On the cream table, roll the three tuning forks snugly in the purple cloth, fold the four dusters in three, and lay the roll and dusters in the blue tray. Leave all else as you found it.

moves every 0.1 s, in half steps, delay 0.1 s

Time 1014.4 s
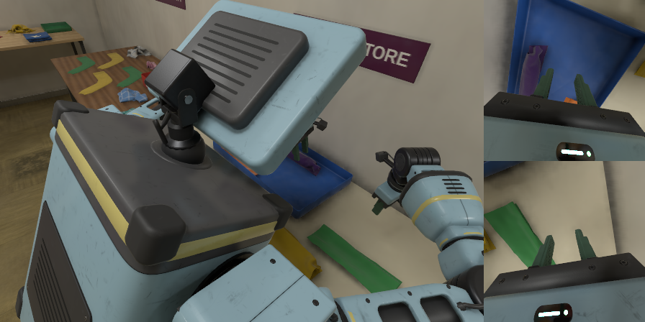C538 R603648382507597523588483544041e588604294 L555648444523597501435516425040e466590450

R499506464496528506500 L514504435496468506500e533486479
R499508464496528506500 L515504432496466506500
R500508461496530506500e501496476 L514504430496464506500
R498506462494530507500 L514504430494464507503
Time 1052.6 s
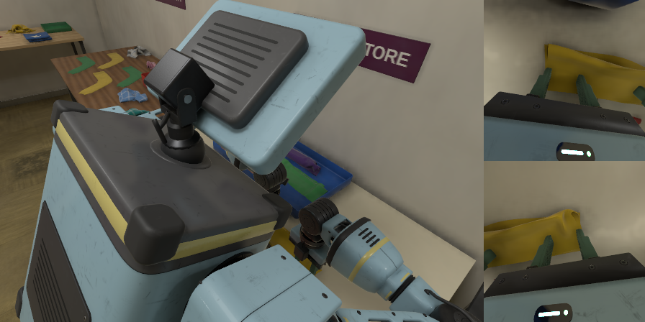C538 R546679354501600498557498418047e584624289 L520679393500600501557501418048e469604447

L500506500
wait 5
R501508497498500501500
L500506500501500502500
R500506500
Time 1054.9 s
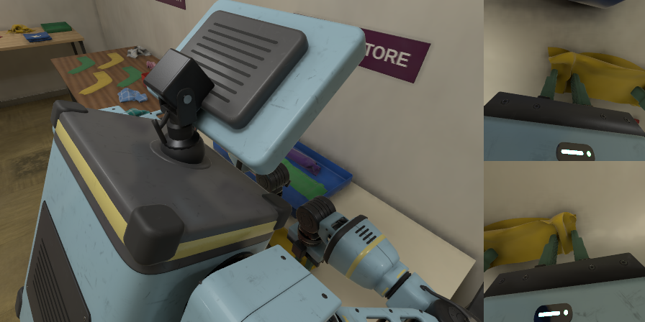C538 R545679356501600498557497418021e584625292 L521679391500600502558502418021e472605445

R497508503500500500495 L502506495498500501494
R495506504 L502508495
R495508504500500500494 L502506495500500500495
R496508506 L504506494
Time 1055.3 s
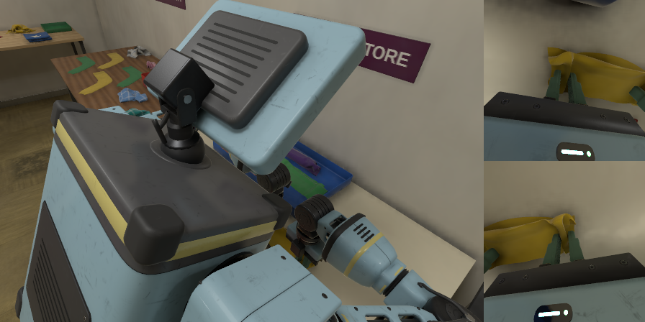C538 R544679357502600497557497418011e583625293 L522679390499600502558502418011e473605445

R498508505501500502496 L504506494498502501496
R498508505 L504506494
R496506506 L502508495500500500497
R496508506 L502508495
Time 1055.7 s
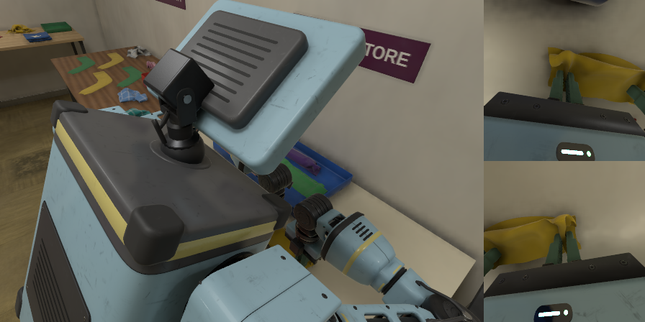C538 R544679358501600498557497418009e583625294 L523679389499600502557502418003e474605444

R497508503500502500497
L501508497498500501500
R498508501500500500497 L501506497498500501497
R498508501501500502504
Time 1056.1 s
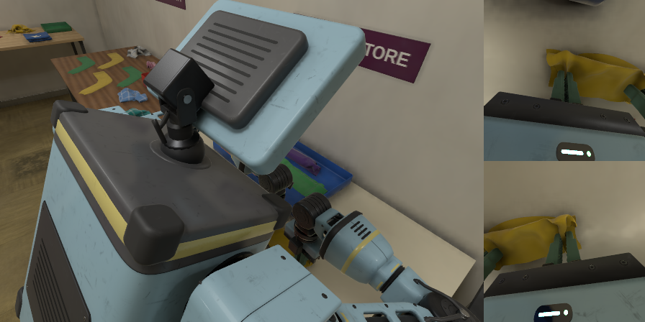C538 R544679358502600498557497418009e583625295 L523679388499600502557502418003e474605444

hold
L500506500498500501504
hold
hold
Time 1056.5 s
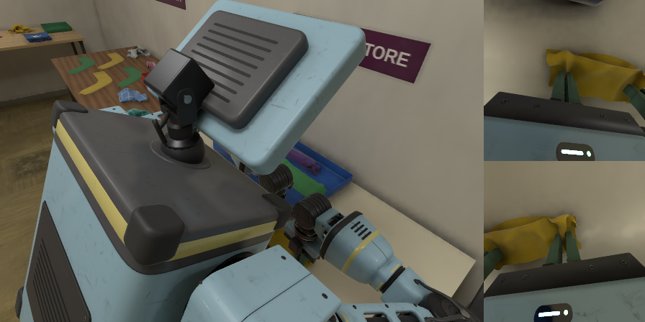C538 R544679358502600498557497418009e583625294 L523679388499600501557501418003e474605444

L500508500500500500500
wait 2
R498502501501500504500 L500502500497500499500
R499496503504498505500 L499496498494500496500
R499488503508498505500 L499490498492500495500
R498482501511500506500 L499484498491500493500
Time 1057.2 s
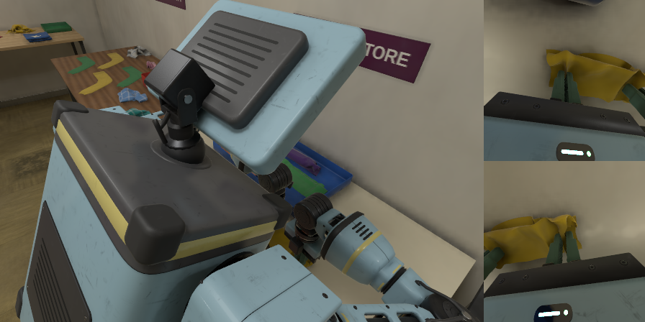C538 R543679359499600500558500418009e583625292 L523678388501600499557498418003e472605445

R498480501509500507500 L501482497489500494500
R499482503509500507500 L501484497490502495500
R501486504508500505500 L501488497492502497500
R501490502506500504500 L501490497494500496500
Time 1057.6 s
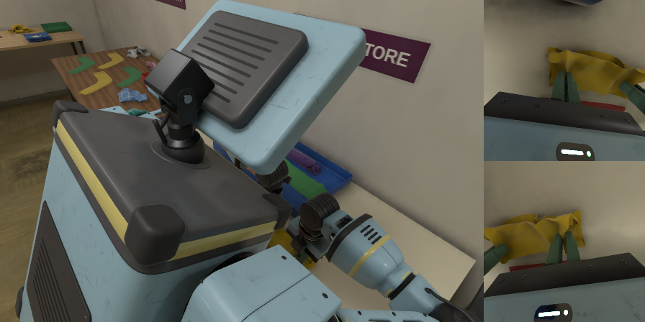C538 R543675359495600508557509418009e584624288 L523674388505599492557490418003e468605448

R500494500
hold
hold
hold
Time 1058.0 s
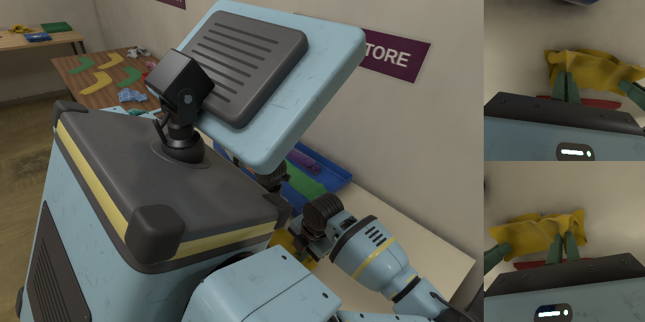C538 R543673359493599509557511419009e584624287 L523673388507599490557488418003e467605448

hold
R500492500503500501500 L503492501497500497500
R501484502506500504500 L503484501496500495500
R501478504508500505500 L504476500493500494500
R501474504508500505500 L506474498491500493500
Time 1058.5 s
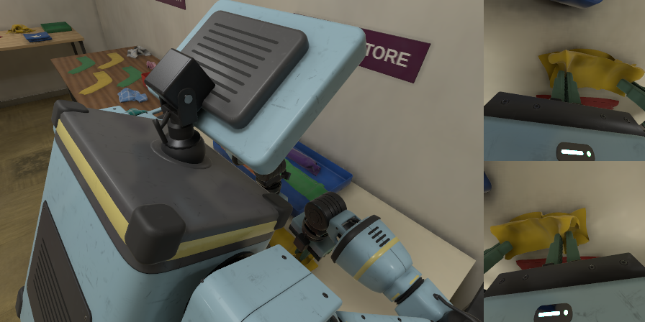C538 R543670360491599514557517419009e585623285 L524670388511598486556482419003e465604450

R501472504508500503500 L504472500491500493500
R501474504508500503500 L504474500493500492500
R501478504508500503500 L504478500493500494500
R501484502506500504500 L502484499494500496500
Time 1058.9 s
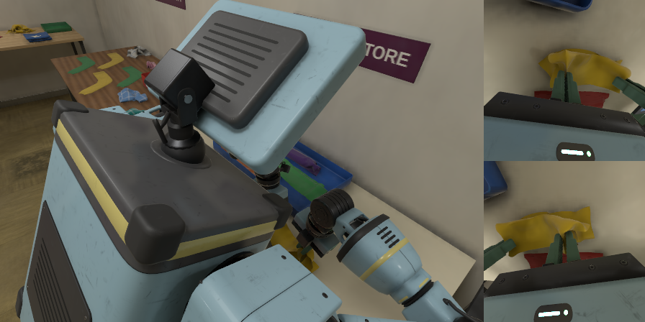C538 R544664360488597519556523420009e585621283 L525665388515597481555476420003e462603452

R501492502 L502492499
hold
hold
L500500500
R499502498 L500502500
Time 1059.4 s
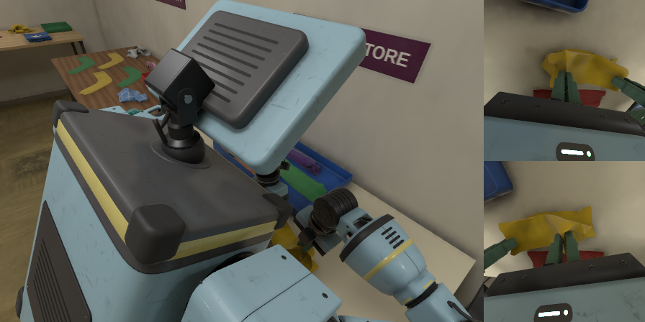C538 R544664361487597520556523420009e585621282 L525664388516597480555474420003e461603452

R499510496497500497500 L497510499503500501500
R499520496494500496500 L495520498506500504500e512498493
R498528494492500495500 L493528498507500508500e518500491
R499534492489500494500 L494532500507500508500
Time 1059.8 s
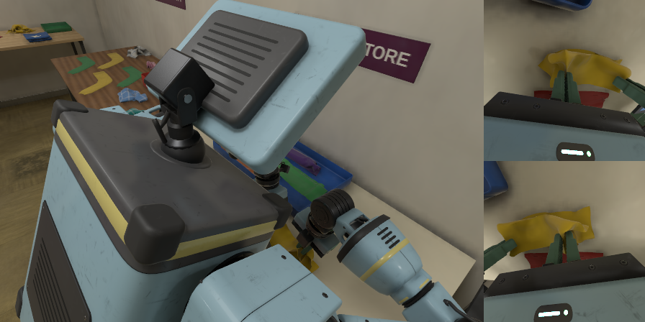C538 R543667360490598516556519420009e585622284 L524668388513598483556479420003e463603451

R500534494488500492500 L494532502507500506500
R500530496486500492500 L496528501506500504500
R501528497486502491500 L496528501503500503500
R501528497485500489500e496500534 L497526503503500503500
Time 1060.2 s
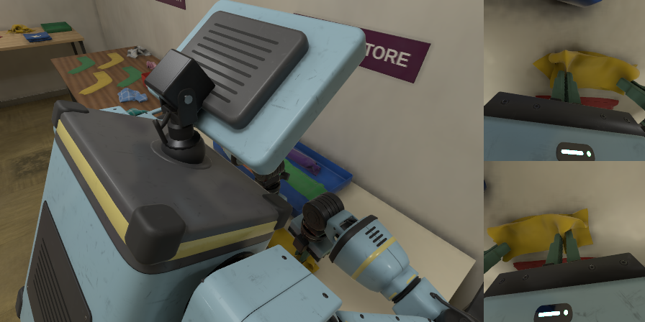C538 R543674359496600506557508418009e584625289 L523674388509599487556484419003e465606449

R501522497488500490500 L499522503
R502518499490500491500 L499518503
R502512499494500496500 L500510500
R500504500497500499500
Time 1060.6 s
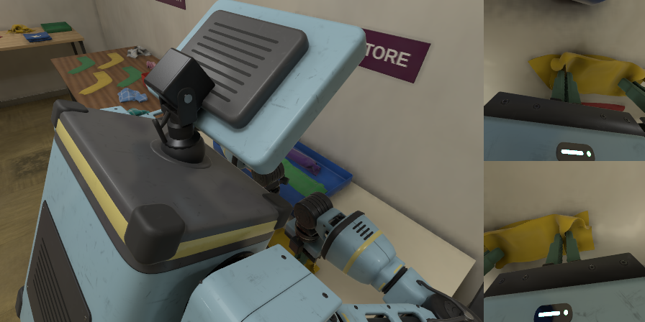C538 R544678358502600499557498418009e583625294 L523678388508599488556486419003e466608449

hold
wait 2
R500502500
R500504500
R500506500
